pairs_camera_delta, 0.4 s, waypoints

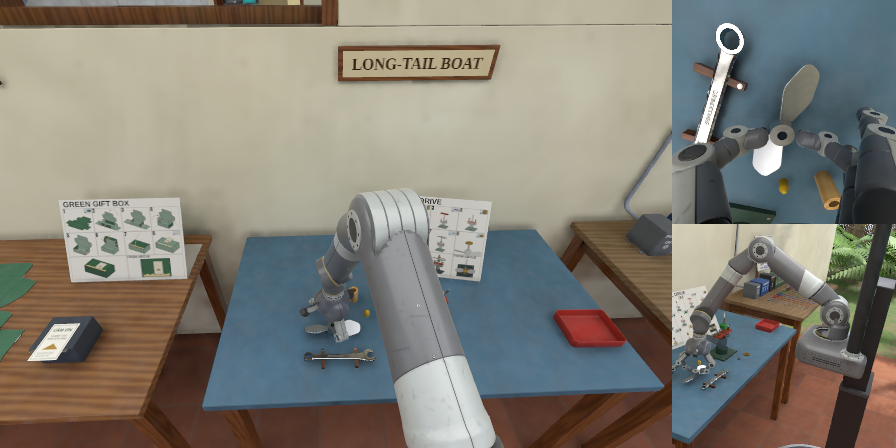R -12 323 1024, -3 74 68, -41 -62 66, 33, tips 0 -31 158, 30 102 174, 0 25 160, -30 98 176. Base. Camera 927, 0 -78 -63

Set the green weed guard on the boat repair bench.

position x=+91 y=-67 z=-39 rotation rx=+0.0 ry=+5.1 rz=+4.1 grip=+10 thumb thumb_x=+0 thumb_y=-3 thumb_z=+0 index index_x=+0 index_y=+22 index_z=-15 middle middle_x=+0 middle_y=+7 middle_z=+0 ring ring_x=+0 ring_y=+27 ring_z=-19 | base forward=+0 left=+0 turn_left=+0.0
